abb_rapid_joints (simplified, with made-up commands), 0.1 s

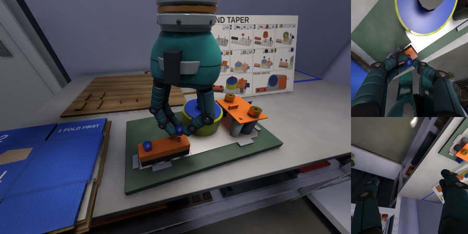R joints 96 86 -66 141 93 -91 8, 344 -250 275, 32 -12 -94, 35 94 0, 126, tips 0 -75 146, 12 74 147, -12 74 147. L joints 88 52 -86 125 -96 77 7, 327 105 99, -1 1 -100, 9 -100 -1, 8, tips 0 13 145, 12 -12 146, -12 -12 146. Torso joints 487. Base. Head 28 40. Camera 183 40 254, 68 36 -64, 47 -88 0
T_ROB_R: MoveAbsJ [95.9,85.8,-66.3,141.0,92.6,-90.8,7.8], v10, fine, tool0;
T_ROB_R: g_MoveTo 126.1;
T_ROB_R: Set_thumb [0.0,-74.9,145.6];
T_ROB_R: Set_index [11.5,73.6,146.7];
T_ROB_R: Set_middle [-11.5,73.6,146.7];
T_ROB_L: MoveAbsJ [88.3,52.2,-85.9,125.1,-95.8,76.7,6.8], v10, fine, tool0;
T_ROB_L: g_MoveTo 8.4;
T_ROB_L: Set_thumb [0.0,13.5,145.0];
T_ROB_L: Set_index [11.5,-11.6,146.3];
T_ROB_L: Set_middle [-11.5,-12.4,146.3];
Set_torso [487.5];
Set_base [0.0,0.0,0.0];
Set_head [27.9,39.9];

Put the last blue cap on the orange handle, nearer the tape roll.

T_ROB_L: MoveAbsJ [87.7,52.0,-86.2,124.9,-96.5,76.3,6.7], v50, fine, tool0;
T_ROB_L: g_MoveTo 0.0;
T_ROB_L: Set_thumb [0.0,7.6,142.1];
T_ROB_L: Set_index [11.5,-7.2,144.5];
T_ROB_L: Set_middle [-11.5,-7.8,144.5];
Set_base [0.1,0.0,0.0];
